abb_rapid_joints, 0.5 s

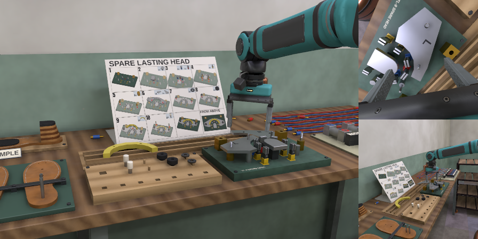R joints 62 8 94 0 78 34, 380 -591 85, 0 1 -100, 99 -11 0, 98. Base. Camera 348 403 379, 23 -93 -28, -97 -24 2
MoveAbsJ [61.7,7.7,94.2,0.4,78.2,34.4], vmax, fine, tool0;
g_MoveTo 98.0;
Set_base [0.0,0.0,0.0];

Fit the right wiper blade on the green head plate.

MoveAbsJ [66.3,14.7,85.0,0.4,80.4,-24.4], vmax, fine, tool0;
g_MoveTo 97.9;
